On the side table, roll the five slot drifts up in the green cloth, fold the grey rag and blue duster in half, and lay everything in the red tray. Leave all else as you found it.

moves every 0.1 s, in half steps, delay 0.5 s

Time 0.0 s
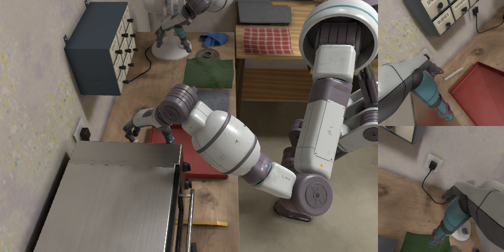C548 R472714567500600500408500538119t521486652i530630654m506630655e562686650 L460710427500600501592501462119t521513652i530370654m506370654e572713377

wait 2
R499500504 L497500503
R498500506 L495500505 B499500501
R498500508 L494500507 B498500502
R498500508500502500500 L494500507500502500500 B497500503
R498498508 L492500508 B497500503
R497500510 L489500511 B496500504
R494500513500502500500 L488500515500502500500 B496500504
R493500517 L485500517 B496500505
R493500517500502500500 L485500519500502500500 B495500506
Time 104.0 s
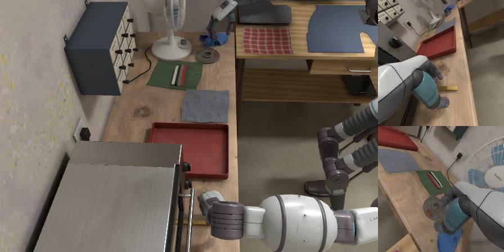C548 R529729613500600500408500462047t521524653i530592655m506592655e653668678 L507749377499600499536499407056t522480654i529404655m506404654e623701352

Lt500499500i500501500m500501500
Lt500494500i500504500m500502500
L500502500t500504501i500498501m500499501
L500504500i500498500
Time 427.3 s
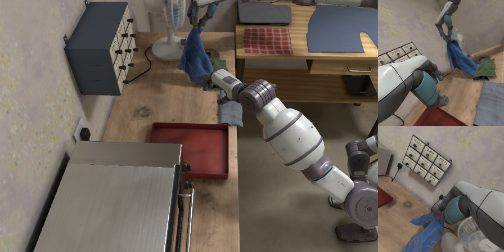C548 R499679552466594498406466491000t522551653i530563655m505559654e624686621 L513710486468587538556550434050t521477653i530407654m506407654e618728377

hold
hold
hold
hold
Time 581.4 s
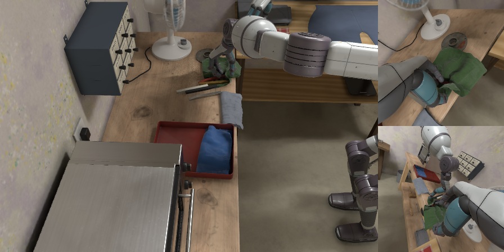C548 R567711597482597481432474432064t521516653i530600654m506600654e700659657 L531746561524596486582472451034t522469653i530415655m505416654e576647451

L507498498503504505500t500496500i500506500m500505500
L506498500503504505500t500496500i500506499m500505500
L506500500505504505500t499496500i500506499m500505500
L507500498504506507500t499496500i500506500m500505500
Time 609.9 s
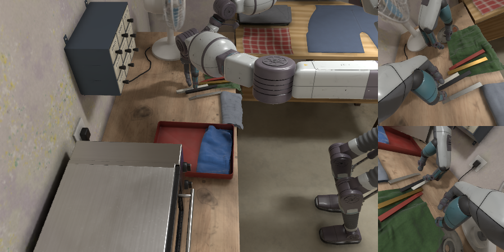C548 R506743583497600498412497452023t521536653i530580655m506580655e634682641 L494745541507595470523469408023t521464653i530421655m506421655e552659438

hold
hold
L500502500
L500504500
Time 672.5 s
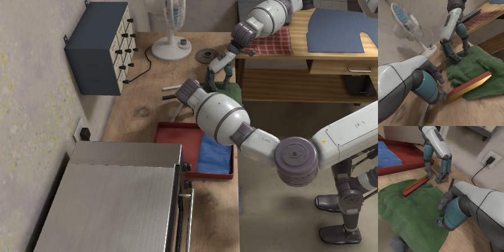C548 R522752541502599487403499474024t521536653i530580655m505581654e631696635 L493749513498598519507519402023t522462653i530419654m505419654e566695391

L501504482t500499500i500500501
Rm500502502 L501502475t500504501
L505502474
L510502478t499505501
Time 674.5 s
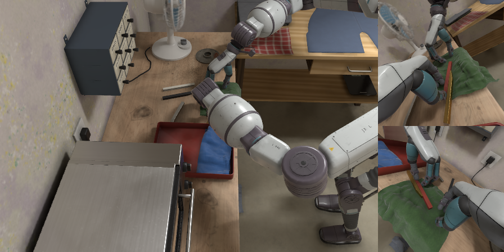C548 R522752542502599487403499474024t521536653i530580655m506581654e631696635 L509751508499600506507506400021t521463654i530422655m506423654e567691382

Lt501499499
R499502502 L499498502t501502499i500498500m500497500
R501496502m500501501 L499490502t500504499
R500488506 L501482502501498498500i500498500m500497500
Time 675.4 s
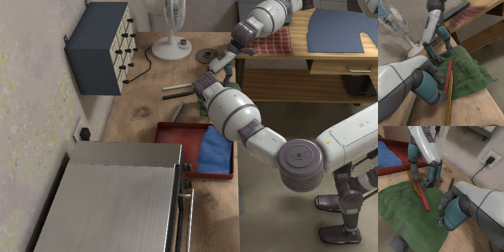C548 R522751542503599487403499474024t521536653i530580655m506582655e631696635 L509750509500600501507501400025t522465653i530420655m506420654e566689384

R510486540504496499500 L516496519500468500500e499488498
R512488541504498499500 L514500518500468500500
R514494539506498500500 L516504517500468500500
R514494541504496501500 L516500519500468500500
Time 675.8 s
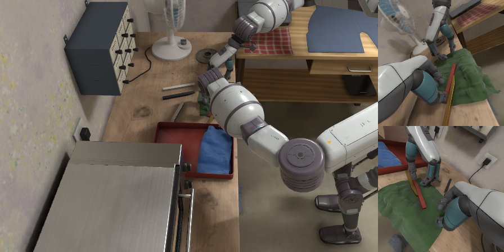C548 R524747548502599490404499473024t521536653i530580655m506581654e634692638 L511747511500600501524501403026t522465653i530419655m506419654e565686383

R516496542504496501500 L518502519498468499500
R518498542504498501500 L517502521498468501500
R516498540504498501500 L515502521499470502500
R516498542 L516502519500470500500
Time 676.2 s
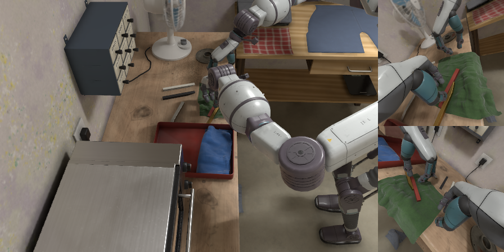C548 R526745555502600493404500471024t521536653i530580655m506581654e638689641 L514746514501600501543500410026t522465653i530419655m506419654e565685383

R516498542502498501500 L514502518500468500500e494512521
R516500542504496501500e529474514 L516504519499468502500e493512527
R517500538 L515508521499470502500
R514498533504498501500 L514510518498474499500
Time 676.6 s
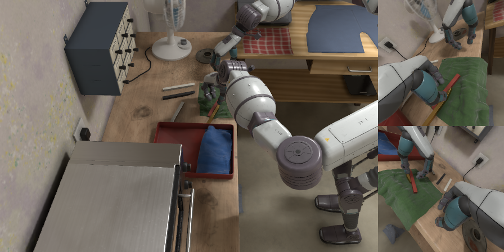C548 R530744565501600496405500469024t521536653i530580655m506581654e646684645 L518746519501600501565500424026t522465653i530419655m506419654e565688386

R512500526 L511512513498480499500
R505498518502498501500 L506508510499486502500
R503498511 L503506505499490502500
R503500505
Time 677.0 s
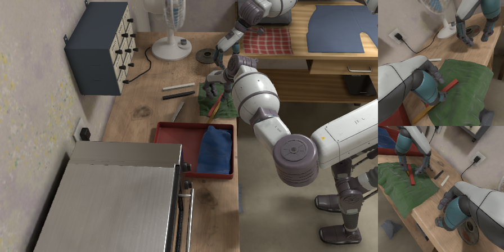C548 R533743574500600498406500467024t521536653i530580655m506581654e652679648 L521747523500600501581501441026t522465653i530419655m506419654e564691391

L502500501
hold
hold
L502504501498500499500
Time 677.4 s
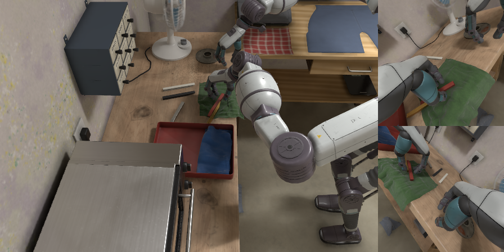C548 R535743578500600500406500466024t521536653i530580655m506581654e656677649 L523749525500600501587500451026t522465653i530419655m506419654e564694395

L504508501
L504510501
L502508501
hold
hold
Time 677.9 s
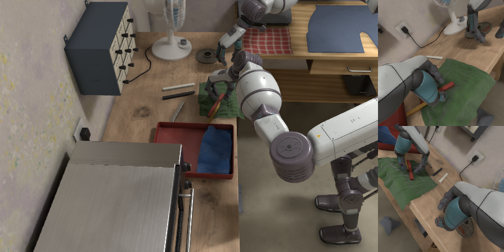C548 R535743578500600500406500466024t521536653i530580655m506581654e656677649 L523749525500600501587500451026t522465653i530419655m506419654e563694396

hold
L500502500
L500506500
L500508500
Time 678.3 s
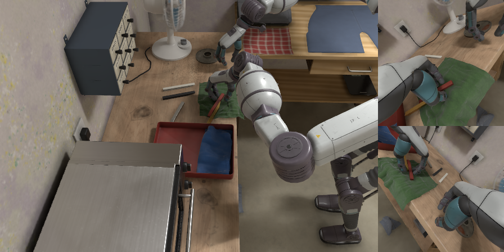C548 R535743578500600500406500466024t521536653i530580655m506581654e656677649 L523750525500600500587500451026t522465653i530419655m506419654e564695396

L500508500
L500506500
L500506500
L500506500
L501508498
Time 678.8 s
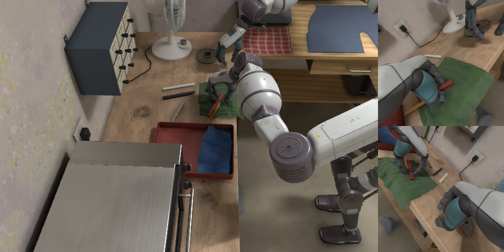C548 R535743578500600500406500466024t521536653i530580655m506581654e656677649 L523751525500600500587500451026t522465653i530419655m506419654e564696396

L500500500
hold
L500500500
hold
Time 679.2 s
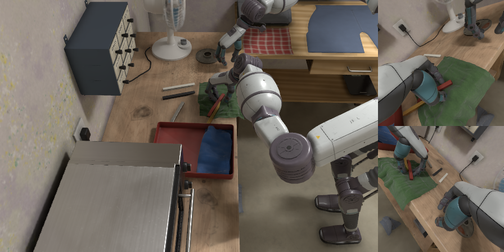C548 R535743578500600500406500466024t521536653i530580655m506581654e656677649 L523753525500600500587500451026t522465653i530420655m506419654e564697396

hold
hold
Li500501500m500501500
Lt500496500i500505500m500504500
Lm500505500
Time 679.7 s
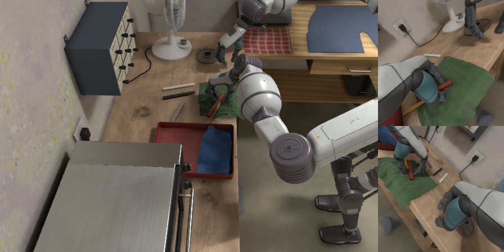C548 R535743578500600500406500466024t521536653i530580655m506581654e656677649 L523753525500600500587500451026t522465653i530420655m506419654e564697396

L500498500t500496500i500506500m500505500
Lt500497500i500506500m500505500
Lt500497500i500506500m500505500
Lt499497500i500506500m500505500
Lt499500500i500502499m500501499
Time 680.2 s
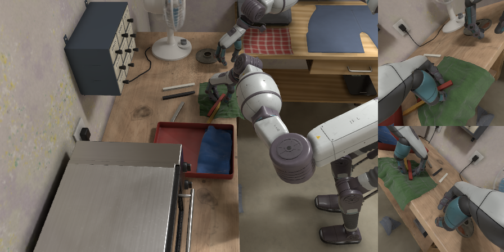C548 R535743578500600500406500466024t521536653i530580655m506581654e656677649 L523753525500600500587500451019t522462653i530423655m506422654e564697396

Lt500493498i500506498m500502499
Lt501485495i500509496m501504497
Lt502481494i500511496m501505498
hold
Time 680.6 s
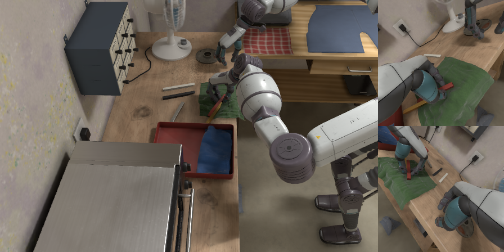C548 R535743578500600500406500466024t521536653i530580655m506581654e656677649 L523752525500600500587500451012t522460653i530429655m506427655e564697396

Li499512496m500506498
hold
hold
hold
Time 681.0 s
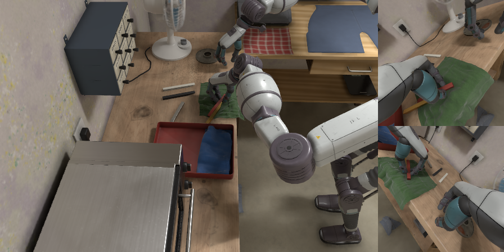C548 R535743578500600500406500466024t521536653i530580655m506581654e656677649 L523752525500600500587500451009t522459653i530431654m506428654e564697396

hold
hold
hold
hold
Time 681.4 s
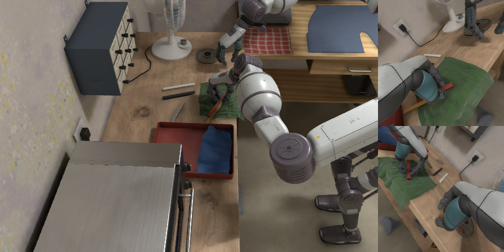C548 R535743578500600500406500466024t521536653i530580655m506581654e656677649 L523752525500600500587500451009t522459653i530431655m506428654e564697396

L501500502
L502498507500498500500
L501496511500494500500
L501496513500490500500
L502498515500486500500
L503500519499482502500
L501500521498480501500
L501500519498478499500
L500500515500478500500
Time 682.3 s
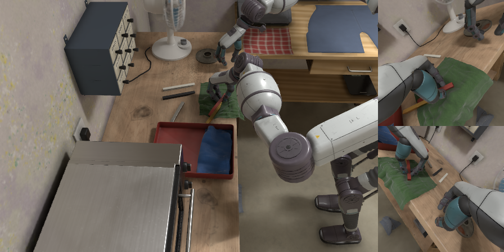C548 R535743578500600500406500466024t521536653i530580655m506581654e656677649 L524752527500600500589500454009t522459653i530431655m506428654e564697398

L501502511499478502500e496504530
L499500510499478502500
L499500510498478499500
L499506510498478499500t502487496
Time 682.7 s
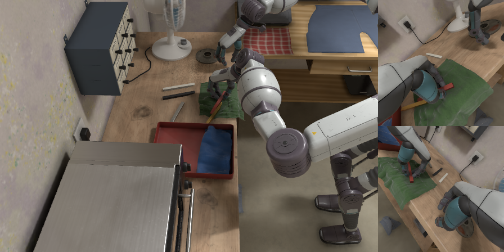C548 R535743578500600500406500466024t521536653i530580655m506581654e656677649 L524752531500600500594500466009t521459653i530431655m506428654e563699406

L499508510498480499500t502491498
L500508508500482500500t502490497m500504498
L500508508499484502500t502489497i500508497m500505498
L500508506499488502500t503488496i500509497m500506498
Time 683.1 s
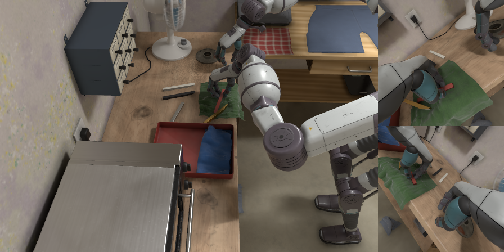C548 R535743578500600500406500466024t521536653i530580655m506581654e656677649 L524751533500600500598500482000t522452651i530435653m506430653e562701412

L501508504498492499500
hold
Lt503487496i499509496m501507497
hold
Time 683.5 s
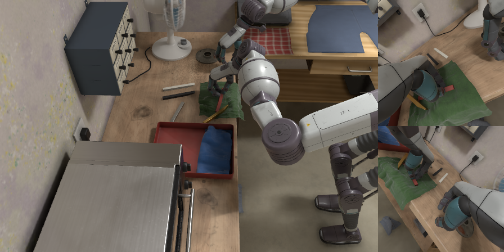C548 R535743578500600500406500466024t521536653i530580655m506581654e656677649 L524751535500600500600500496000t521451651i530436653m506430654e562703417

hold
L501500498t502491497i499506498m500505498
L499492496t501497499i500502499m500501499
L499488489500508500500t500501500i501500500m500499500e495486480
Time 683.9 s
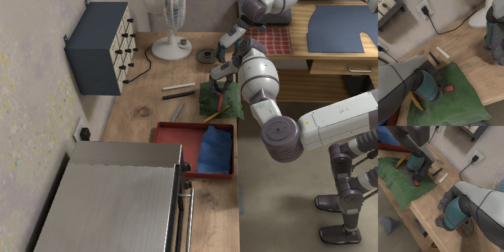C548 R535743578500600500406500466024t521536653i530580655m506581654e656677649 L524751536500600500600500501000t521451651i530436654m506430654e562703419

L497486481500516500500i501499500
L494486467502524501500t500504501i500496501m500496501
L494488461502528501500t500508501i500489501m500493501
L491492456502530501500t501512501i500486500m499490500
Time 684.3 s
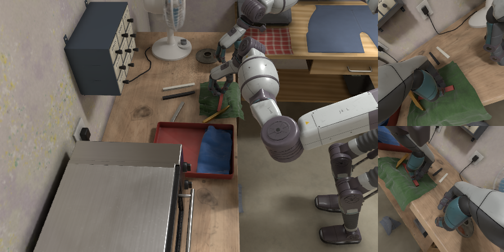C548 R535743578500600500406500466024t521536653i530580655m506581654e656677649 L524751535501600500600499501000t521451652i529436654m506431654e562703419

L491496458501532498500i500488500e509480430
L491498458501532498500e511478430
L489498456501532498500e512480433
L489500456502530499500t500501501e516484434
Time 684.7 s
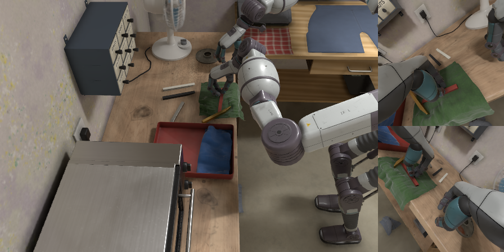C548 R535743578500600500406500466024t521536653i530580655m506581654e656677649 L523748531500600500599500488003t521454652i530434654m506429654e562699409

L489500456502530499500e517482438
L491498458500532500500
L491500458500532500500
L491500458502530499500
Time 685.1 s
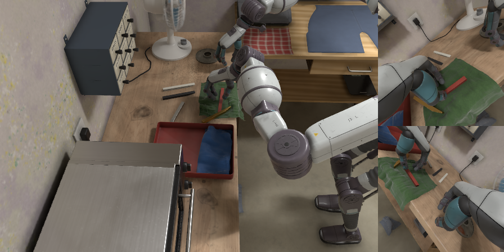C548 R535743578500600500406500466024t521536653i530580655m506581654e656677649 L521747522500600500594500465024t521464653i530420654m505420654e564695395

L489500458502530499500
L490504460501526498500
L493508465501520498500
L495512474501514498500e509488475
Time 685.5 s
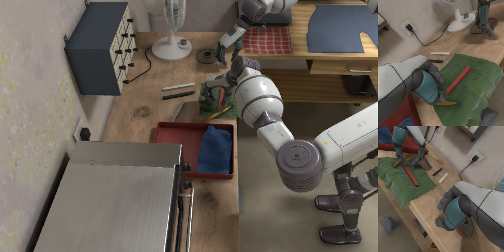C548 R535743578500600500406500466024t521536653i530580655m506581654e656677649 L519747513499600499583500445025t521465654i530420654m505420654e567691382

L495512480500510500500
L497506489500506500500
hold
hold
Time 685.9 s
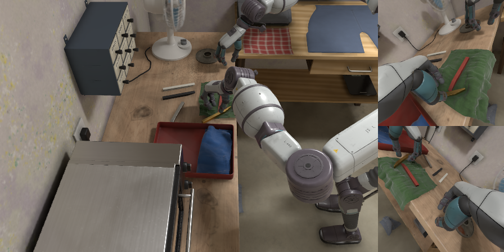C548 R535743578500600500406500466024t521536653i530580655m506581654e656677649 L517747504500600500571500429025t521465654i530420654m505420654e571689373

L501504496500508500500
L500506492501516498500
L501508490501518498500
L500508492500518500500
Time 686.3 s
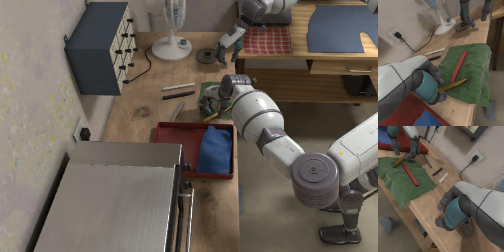C548 R535743578500600500406500466024t521536653i530580655m506581654e656677649 L516749501500600500566500424025t521465654i530420654m505420654e572687371

L502508494500512500500
Lm500500501
L500504500
hold
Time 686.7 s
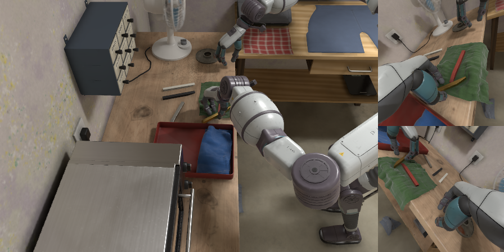C548 R535743578500600500406500466024t521536653i530580655m506581654e656677649 L516750500500600500560500420025t521465654i530420654m505420654e572687370

hold
hold
hold
L501504498
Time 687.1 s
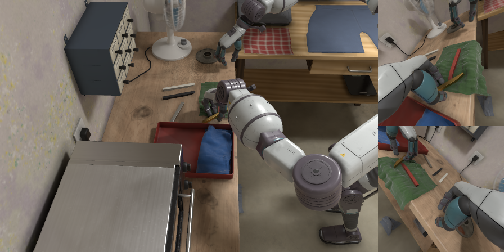C548 R535743578500600500406500466024t521536653i530580655m506581654e656677649 L516751499500600500554500416026t521465654i530420654m505419655e572687369

L501506498i499500501
L500508500
L500508500
L500508500
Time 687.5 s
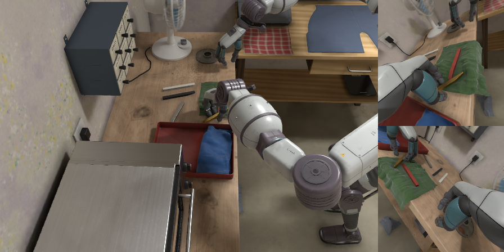C548 R535743578500600500406500466024t521536653i530580655m506581654e656677649 L516751499500600500554500416026t521465654i530420654m505419655e572687369

L500500500
Li501500499
hold
hold
